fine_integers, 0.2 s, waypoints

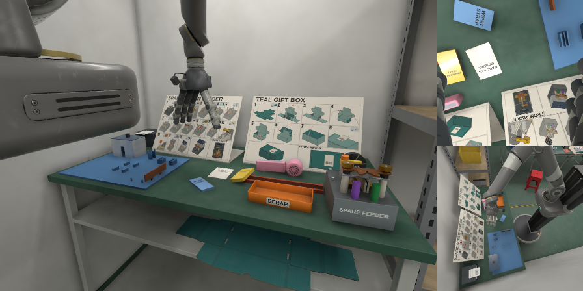R 596 75 998, 0 -1 -100, 34 94 -1, 152, tips 0 -93 176, 30 91 178, 0 91 178, -30 91 178. Base. Camera -98 -325 1130, 87 40 -27, 42 -91 -1
59603,7505,99819,-5474,-30910,98,15230,0,-9305,17555,3034,9087,17828,0,9085,17829,-3035,9099,17801,0,0,0

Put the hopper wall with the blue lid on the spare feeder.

60107,12691,99682,-4676,-31062,-41,15230,0,-9372,17529,3034,9138,17798,0,9094,17760,-3034,9112,17782,2,-11,2
